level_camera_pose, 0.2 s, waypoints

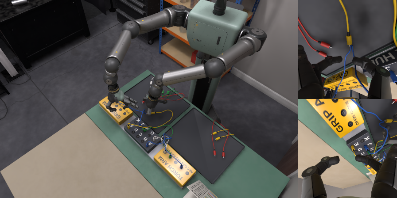R -186 1100 724, 11 97 -23, 97 -6 23, 36, tips 0 -28 128, 23 103 129, 0 26 131, -23 102 129. L -22 1219 806, -20 97 9, -8 7 -99, 23, tips 0 21 129, 23 -103 129, 0 -19 131, -23 -103 129. Base. Camera 1271, -1 81 59, 100 1 0
R453775431511597477597494523036t500500500i500500500m500500500r500500500 L494805451480597509492507401023t500500500i500500500m500500500r500500500 B500500500

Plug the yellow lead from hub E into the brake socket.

Rt500499500 L496807452479598507498507400023i500501501r500500501
